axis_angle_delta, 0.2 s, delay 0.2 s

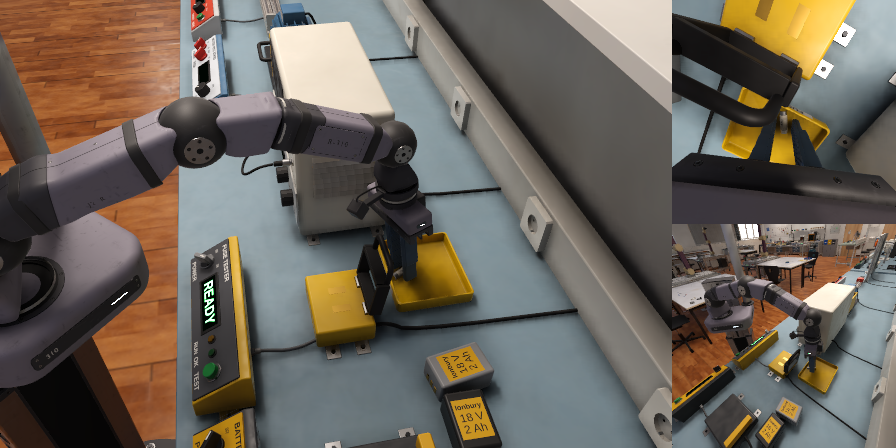R 429 483 870, 12 5 -99, -89 45 -9, 28. Camera 733 -186 1657, -41 60 -68, 83 56 0

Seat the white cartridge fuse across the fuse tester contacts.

position: 0.0 0.0 0.0; gripper: 0.7
